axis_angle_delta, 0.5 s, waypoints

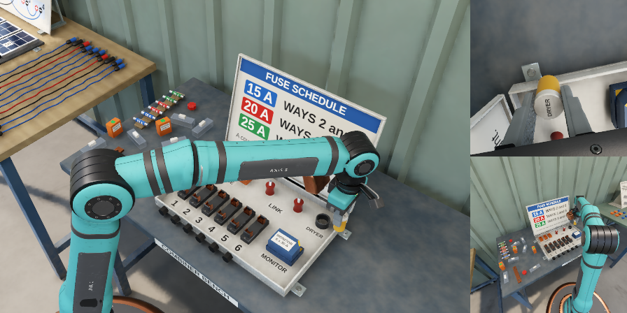R 454 -587 87, -1 0 -100, -94 33 0, 29. Camera -330 -598 1032, 67 26 -70, 35 -94 -1

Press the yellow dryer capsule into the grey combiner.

position: 3.0 4.7 -1.0; rotation: -0.03 -0.80 -0.60 0.5; gripper: 0.0
